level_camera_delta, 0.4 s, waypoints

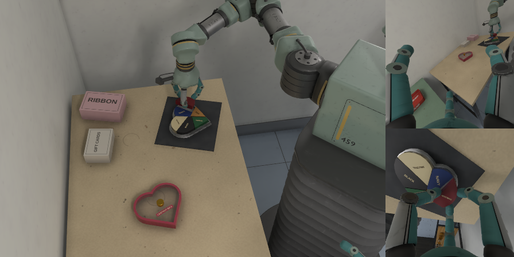R -37 1078 1016, -1 100 0, 16 0 99, 35, tips 0 -28 146, 21 12 146, -21 12 145. L 261 853 303, -84 7 54, 53 -12 84, 142, tips 0 82 147, 71 -41 147, -71 -41 147. Base. Camera 1139, -1 77 63, 100 1 0

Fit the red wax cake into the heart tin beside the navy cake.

R500505500500501499485t500509497i495494497m506492496 L499501500 B500500500
